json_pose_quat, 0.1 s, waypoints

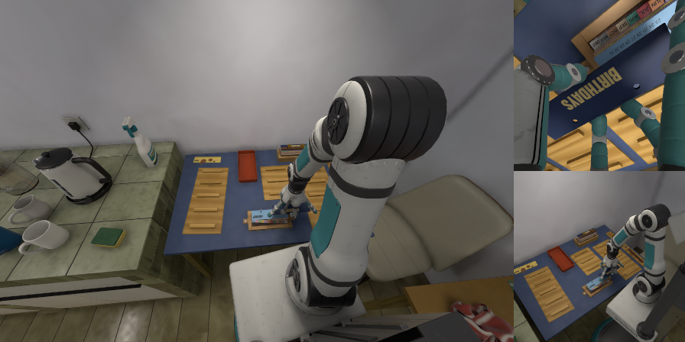R 367 -77 105, 0 -1 -100, 99 -17 0, 48, tips 0 -33 147, 99 -32 141, 19 25 147, -19 26 147, -103 -34 138. Base. Camera 16 168 844, 62 -16 -77, -24 -97 0
{"arm": {"position": [0.367, -0.077, 0.105], "rotation": [0.004, 0.765, 0.644, -0.005], "gripper": 0.048, "thumb": [0.000, -0.033, 0.147], "index": [0.099, -0.032, 0.141], "middle": [0.019, 0.025, 0.147], "ring": [-0.019, 0.026, 0.147], "little": [-0.103, -0.034, 0.138]}, "base": [0.000, 0.000, 0.000]}

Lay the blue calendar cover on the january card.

{"arm": {"position": [0.380, -0.023, 0.105], "rotation": [0.000, 0.762, 0.648, -0.001], "gripper": 0.034, "thumb": [0.000, -0.027, 0.144], "index": [0.102, -0.034, 0.137], "middle": [0.017, 0.020, 0.145], "ring": [-0.017, 0.021, 0.145], "little": [-0.102, -0.033, 0.138]}}
